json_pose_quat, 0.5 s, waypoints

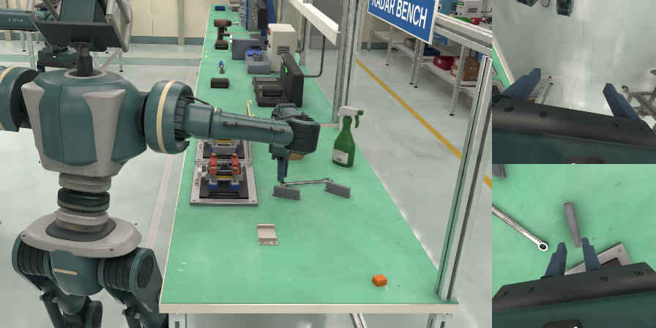R 411 -448 923, 0 -1 -100, -99 10 0, 28. L 328 256 1162, 0 0 -100, 0 100 0, 110. Base. Camera -1142 -662 1619, 90 19 -39, 22 -97 3
{"right": {"position": [0.411, -0.448, 0.923], "rotation": [0.002, 0.670, -0.742, 0.003], "gripper": 0.028}, "left": {"position": [0.328, 0.256, 1.162], "rotation": [0.000, 0.000, -1.000, 0.001], "gripper": 0.110}, "base": [0.000, 0.000, 0.000]}

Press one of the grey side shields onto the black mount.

{"right": {"position": [0.408, -0.466, 0.901], "rotation": [0.001, 0.674, -0.739, 0.004]}}
